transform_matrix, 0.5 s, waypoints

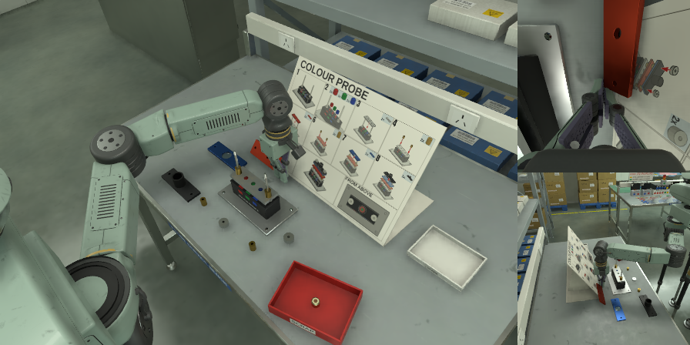R 763 164 21, 0 0 -100, 100 -6 0, 0. Base. Camera 267 -413 820, 41 56 -72, 73 -67 -11
matrix: 0.055 0.998 0.001 0.763 0.998 -0.055 0.001 0.164 0.001 0.001 -1.000 0.021; gripper: 0.000
base: 0.000 0.000 0.000

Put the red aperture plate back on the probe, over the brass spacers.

matrix: 0.056 0.998 0.002 0.763 0.998 -0.056 -0.004 0.171 -0.004 0.003 -1.000 0.021; gripper: 0.007
